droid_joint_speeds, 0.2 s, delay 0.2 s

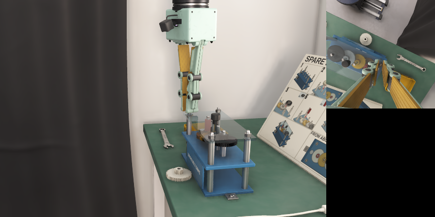R joints 40 48 86 0 46 -146, 708 -571 156, 0 -1 -100, 96 28 0, 12. Torso joints 202. Base. Camera -143 -348 370, 95 -17 -25, -18 -98 0

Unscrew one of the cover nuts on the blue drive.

[0.00, -0.01, 0.02, 0.02, -0.04, -0.04, 1.00, 0.000, 0.000, 0.000, 0.00]
